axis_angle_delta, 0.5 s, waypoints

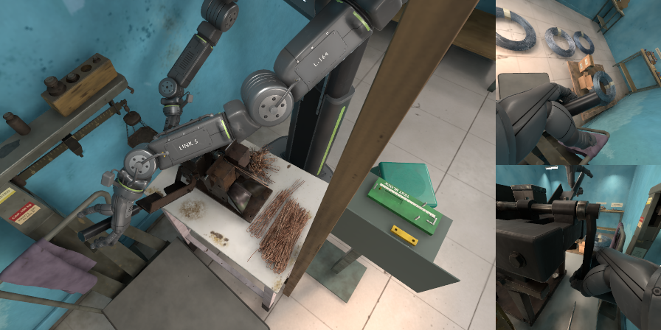R 459 -72 68, -13 64 -76, 93 35 13, 0, tips 13 38 103, 18 42 105, 3 41 103, -10 38 102, -23 40 92. L 769 144 281, 90 -34 -27, -13 -80 59, 59, tips 13 -3 104, 18 -76 106, 3 -73 105, -11 -74 103, -23 -88 86. Base. Camera 591 525 925, -27 -42 -87, -82 57 -2

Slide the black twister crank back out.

right position: 1.1 -2.8 0.1; rotation: 0.14 -0.62 -0.77 0.4; thumb: 0.5 2.4 -1.2; index: -0.2 -1.8 -0.9; middle: 0.0 -0.3 -0.2; ring: 0.0 0.0 0.0; little: 0.0 -0.1 0.0
left position: 0.0 0.0 0.0; rotation: 0.34 0.32 0.89 0.1; gripper: 6.1; thumb: 0.0 0.1 0.0; index: -0.1 -0.1 0.0; middle: 0.0 -0.2 0.0; ring: 0.0 -0.2 0.0; little: -0.1 0.7 0.4
base: 0.0 0.0 0.0
